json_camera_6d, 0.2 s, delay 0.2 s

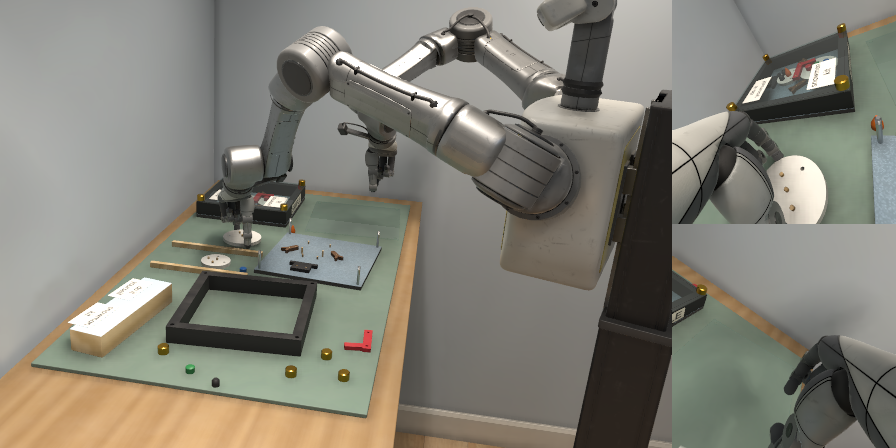R 95 -89 1731, -6 94 35, 21 -33 92, 21, tips 15 25 122, 17 77 124, 7 47 80, -11 44 71. L -217 22 1636, 4 91 40, 42 35 -84, 58, tips 10 2 133, 16 -98 135, 7 -47 72, -11 -45 64. Base. Camera 635, 6 -93 -35
{"right": {"position": [0.095, -0.089, 1.731], "rotation": [-0.975, -0.133, 0.180, 0.215, -0.326, 0.921], "gripper": 0.021, "thumb": [0.015, 0.025, 0.122], "index": [0.017, 0.077, 0.124], "middle": [0.007, 0.047, 0.080], "ring": [-0.011, 0.044, 0.071]}, "left": {"position": [-0.217, 0.022, 1.636], "rotation": [0.908, -0.204, 0.367, 0.418, 0.349, -0.839], "gripper": 0.058, "thumb": [0.010, 0.002, 0.133], "index": [0.016, -0.098, 0.135], "middle": [0.007, -0.047, 0.072], "ring": [-0.011, -0.045, 0.064]}, "base": [0.000, 0.000, 0.000]}

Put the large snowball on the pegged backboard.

{"right": {"position": [0.095, -0.089, 1.730], "rotation": [-0.975, -0.134, 0.180, 0.215, -0.326, 0.921], "gripper": 0.021, "thumb": [0.016, 0.025, 0.122], "index": [0.017, 0.077, 0.124], "middle": [0.007, 0.047, 0.080], "ring": [-0.011, 0.044, 0.071]}, "left": {"position": [-0.181, -0.019, 1.615], "rotation": [0.959, -0.157, 0.236, 0.279, 0.361, -0.890], "gripper": 0.043, "thumb": [0.010, -0.007, 0.134], "index": [0.016, -0.091, 0.136], "middle": [0.007, -0.047, 0.072], "ring": [-0.011, -0.045, 0.064]}, "base": [0.000, 0.000, 0.000]}
